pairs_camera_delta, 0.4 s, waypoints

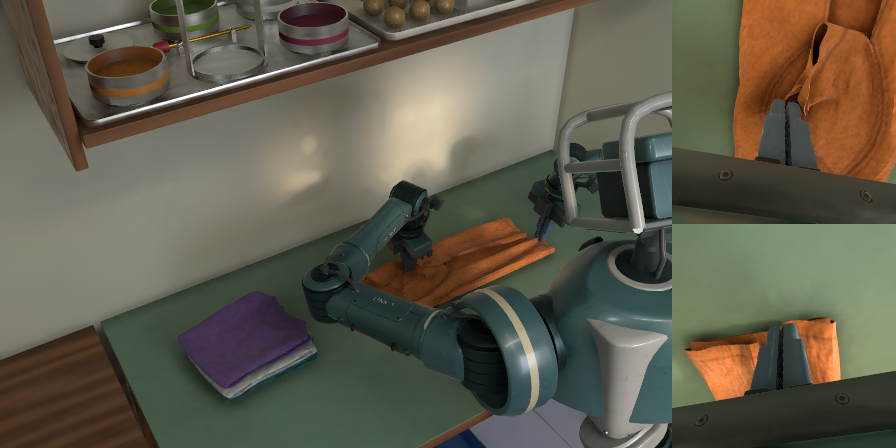R 469 25 1699, -12 75 65, 50 61 -62, 2. L 156 87 1615, 7 65 75, 49 64 -59, 2. Base. Camera 1075, -4 -80 -59

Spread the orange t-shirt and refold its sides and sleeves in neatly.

R: position x=+0 y=+1 z=+1 rotation rx=+0.2 ry=-0.2 rz=+0.3 grip=-2 | L: position x=-1 y=+1 z=+2 rotation rx=+0.5 ry=-0.1 rz=+0.1 grip=-2
